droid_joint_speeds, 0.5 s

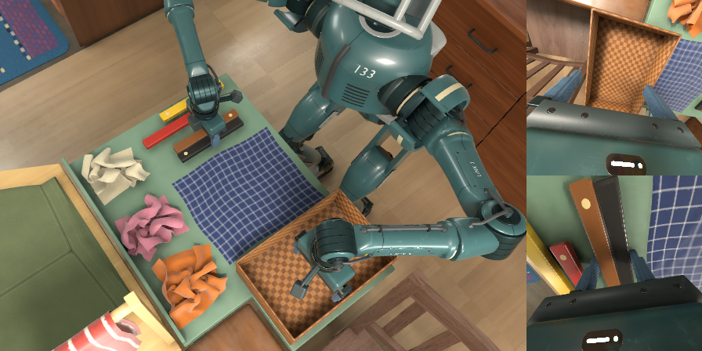R joints 96 43 -105 114 -90 78 -109, 405 -155 15, 0 1 -100, 0 100 1, 54. L joints 128 56 -114 93 111 -97 34, 460 328 205, 0 0 -100, 0 -100 0, 110. Torso joints 247. Base. Camera 734 437 1212, -28 -31 -91, -79 61 4

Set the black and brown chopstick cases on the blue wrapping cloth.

[0.06, 0.01, 0.05, 0.01, 0.07, 0.06, 0.00, 0.57, 0.00, 0.00, 0.00, 0.00, 0.00, 0.00, 0.00, 0.00, 0.000, 0.000, 0.000, 0.000]
